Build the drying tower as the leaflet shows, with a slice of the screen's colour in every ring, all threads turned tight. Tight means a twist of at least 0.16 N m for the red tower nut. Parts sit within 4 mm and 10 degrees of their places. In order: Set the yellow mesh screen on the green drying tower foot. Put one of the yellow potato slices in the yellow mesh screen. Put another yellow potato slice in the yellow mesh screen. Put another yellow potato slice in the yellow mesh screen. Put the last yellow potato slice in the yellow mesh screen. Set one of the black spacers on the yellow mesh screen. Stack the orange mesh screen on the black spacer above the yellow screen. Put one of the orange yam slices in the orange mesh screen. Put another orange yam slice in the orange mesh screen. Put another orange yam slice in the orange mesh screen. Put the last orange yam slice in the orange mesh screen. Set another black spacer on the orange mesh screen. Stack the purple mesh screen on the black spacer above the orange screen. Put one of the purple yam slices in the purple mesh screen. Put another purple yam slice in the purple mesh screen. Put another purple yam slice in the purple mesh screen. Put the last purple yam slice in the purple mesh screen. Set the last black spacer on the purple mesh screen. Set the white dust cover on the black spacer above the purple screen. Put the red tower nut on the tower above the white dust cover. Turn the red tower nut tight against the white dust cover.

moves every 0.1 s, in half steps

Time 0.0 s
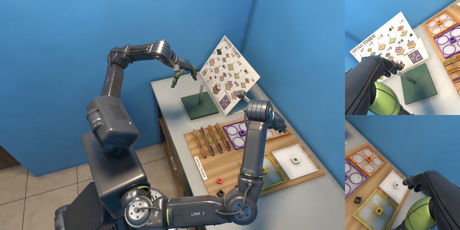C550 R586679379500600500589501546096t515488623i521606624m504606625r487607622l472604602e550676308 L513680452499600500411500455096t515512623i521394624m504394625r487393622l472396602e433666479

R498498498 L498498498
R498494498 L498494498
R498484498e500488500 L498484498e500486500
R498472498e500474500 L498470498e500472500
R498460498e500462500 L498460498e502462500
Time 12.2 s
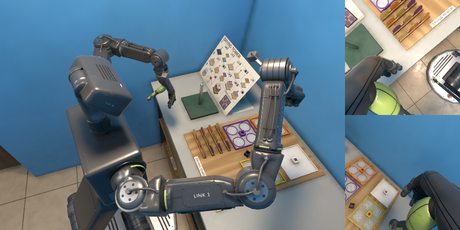C550 R586640379500600499589501546030t515515624i515577625m506544573r490540566l479539559e549636307 L483702440449582474417445493096t515512623i521394624m504394625r487393622l472396602e418654486

L442580499477504528500
L438580500477502528500e484522499
L436580502479500528500
L432580502481502530500
L430580502481504530500
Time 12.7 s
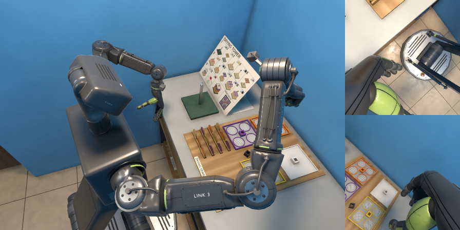C550 R586641379500600499589501546031t515515624i515579625m506544574r490540566l479539560e550636307 L463726440427555460437423510096t515512623i521394624m504394625r487393622l472396602e413661485

L428578502483506531500
L426578499483508531500
L424576499483508531500
L422574499485510529500
L420572497485510529500e524532498
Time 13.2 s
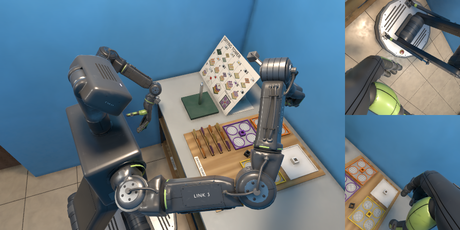C550 R586641379500600499589501546031t515515624i515579625m506544574r490540566l479539560e550636307 L443746440412524459463411527096t515512623i521394624m504394625r487393622l472396602e416670485

L418570497485512529500
L416570497488512527500
L414568492488512527500
L415566490488512527500
L415566488488514525500
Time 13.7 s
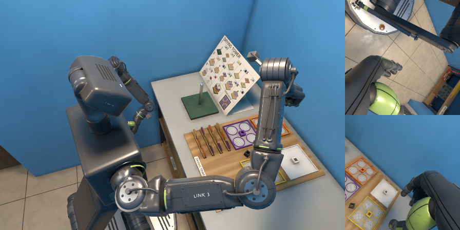C550 R586640379500600499589501546031t515515624i515579625m506544574r490540566l479539560e549636307 L422762440406496466489409541096t515512623i521394624m504394625r487393622l472396602e423683482

L413564482488514525500
L412562478488514527500e529576462
L410558472488516527500
L411556464490516525500e503588442
L412552452492514527500
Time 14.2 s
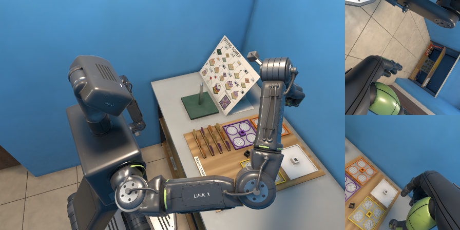C550 R586641379500600499589501546031t515515624i515579625m506544574r490540566l479539560e549636307 L396780434407466483521417552096t515512623i521394624m504394625r487393622l472396602e429705470

L415546442493512530500
L422538433495510530500
L429528423501506532500
L438518412503504532500
L450506405503504532500
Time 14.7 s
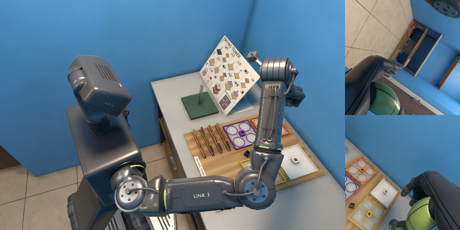C550 R586641379500600499589501546031t515515624i515579625m506544574r490540566l479539560e550636307 L377788418419442491546428552096t515512623i521394624m504394625r487393622l472396602e425727445

L472496411505500531500
L500494430509496529500
L512496455510496521500
L508498481
hold
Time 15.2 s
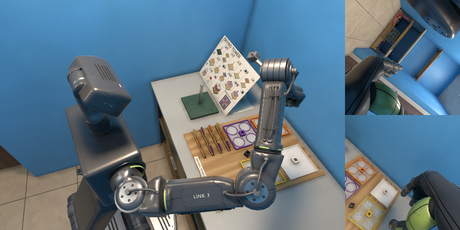C550 R586641379500600499589501546031t515515624i515579625m506544574r490540566l479539560e550636307 L374787400436424486562438548096t515512623i521394624m504394625r487393622l472396602e422735427

hold
hold
hold
hold
L498498500
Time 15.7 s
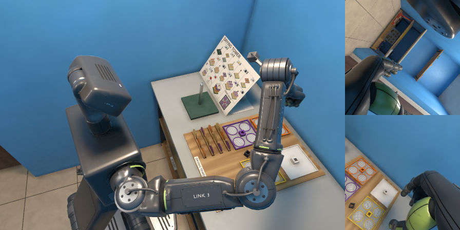C550 R586641379500600499589501546031t515515624i515579625m506544574r490540566l479539560e550636307 L374787400436425486562438548096t515512623i521394624m504394625r487393622l472396602e422735427

hold
hold
hold
B500500503
B501501510
B501502521
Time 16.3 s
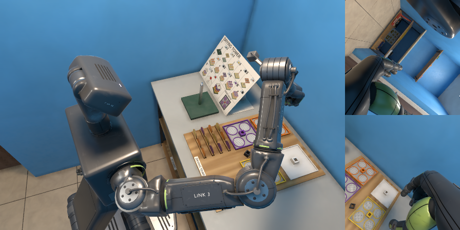C550 R586641380500600499588501547031t515515624i515579625m506544574r490540566l479539560e550636308 L374787399436425485561438549096t515512623i521394624m504394625r487393622l472396602e421734428

B502504533
B502505544
B503506553
B503506561
B504507567
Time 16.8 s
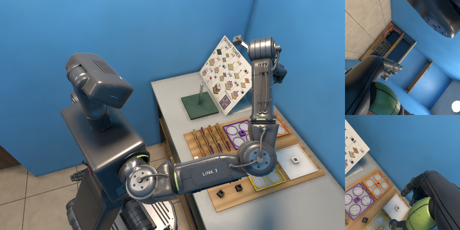C550 R580641405500600499580501560031t515515624i515579625m506544574r490540566l479539560e556636331 L368787392439425476553438558096t515512623i521394624m504394625r487393622l472396602e408734427

B504508573
B504509577
B503509579
B503508579
B504508577
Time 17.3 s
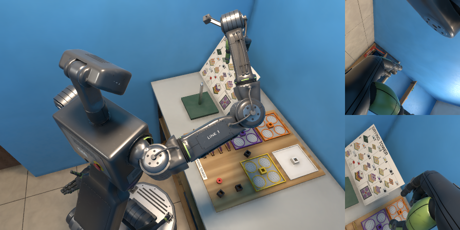C550 R556641451500600499558501582031t515515624i515579625m506544574r490540566l479539560e557636370 L358787373449425458533438571096t515512623i521394624m504394625r487393622l472396602e388734420

B504508574
B504508569
B503507563
B503506555
B502505546
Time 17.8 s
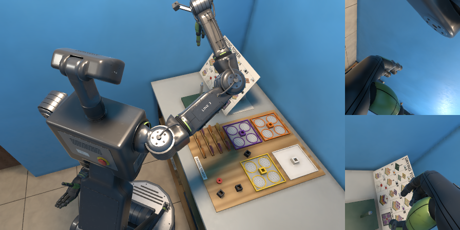C550 R528641481500600499536501593031t515515624i515579625m506544574r490540566l479539560e549636403 L356787357461425447514438577096t515512623i521394624m504394625r487393622l472396602e373734409

B502504536
B501502525
B501501514
hold
hold
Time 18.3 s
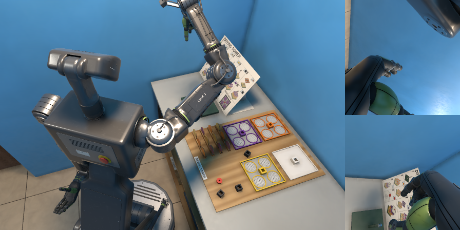C550 R517640490500600499528501596031t515515624i515579625m506544574r490540566l479539560e544636413 L356787351466425444508438578096t515512623i521394624m504394625r487393622l472396602e368734405

hold
hold
hold
R511508487
R526520474500502500500
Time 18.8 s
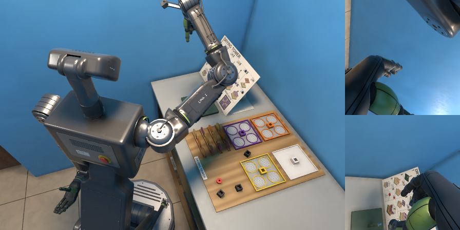C550 R519642488500600499528501596031t515515624i515579625m506544574r490540566l479539560e545637413 L356787351466425444508438578096t515512623i521394624m504394625r487393622l472396602e369734405

R548536458500506502500
R563550447502510504500
R569558442502516504500
R570560440503522506500
R568560438503524506500
